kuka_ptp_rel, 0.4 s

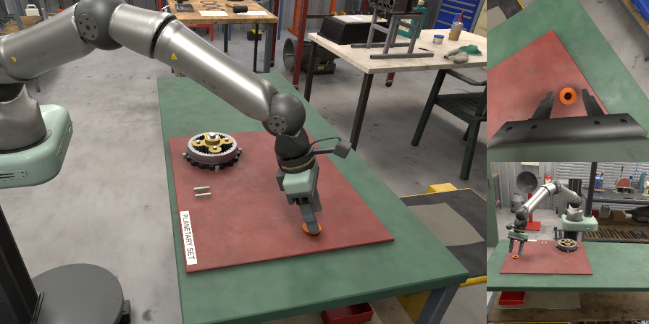R joints 35 59 3 56 0 43 -6, 683 -424 50, 33 -17 -93, -47 -88 0, 54. Torso joints 537. Camera 401 -926 525, 21 82 -54, 97 -23 4

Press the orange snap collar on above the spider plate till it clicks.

PTP_REL {A1 -0.04, A2 0.68, A3 -0.03, A4 0.23, A5 0.00, A6 -0.92, A7 0.00}
